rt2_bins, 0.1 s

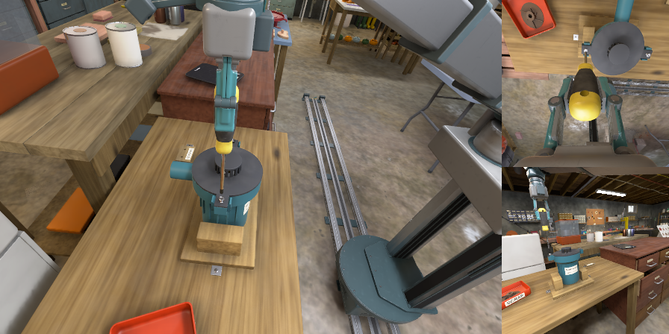R 807 259 423, 0 0 -100, 10 -100 0, 34. Base. Camera 777 561 607, -4 -73 -69, -99 -5 11

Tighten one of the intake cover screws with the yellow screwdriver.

0 128 128 126 128 128 128 255 128 128 128
